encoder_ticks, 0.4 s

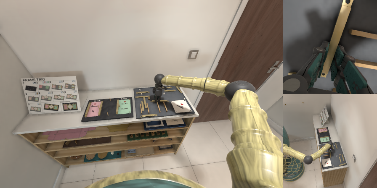R joints 87 44 77 86 89 75 -39, 834 -267 25, 0 0 -100, -99 13 0, 16. Torso joints 714. Base. Head -9 40. Camera 134 -14 722, 75 -11 -65, -15 -99 0
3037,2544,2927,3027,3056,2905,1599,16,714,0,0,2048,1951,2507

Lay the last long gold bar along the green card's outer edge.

3040,2544,2927,3029,3058,2907,1600,0,714,0,0,2048,1952,2507
